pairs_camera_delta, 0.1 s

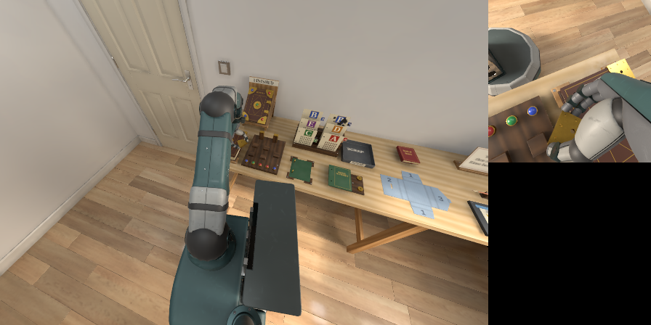R -11 -108 919, 59 56 58, -80 49 33, 46, tips 15 16 124, 24 76 125, 6 77 126. Base. Head -82 52. Camera 774, 0 -62 -79

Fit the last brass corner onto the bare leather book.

position x=-13 y=+6 z=-5 rotation rx=-7.0 ry=-14.6 rz=-11.4 grip=-15 thumb thumb_x=+1 thumb_y=+12 thumb_z=-2 index index_x=+0 index_y=-5 index_z=+0 middle middle_x=+0 middle_y=-6 middle_z=-1 | head pan=+0.1 tilt=-0.1
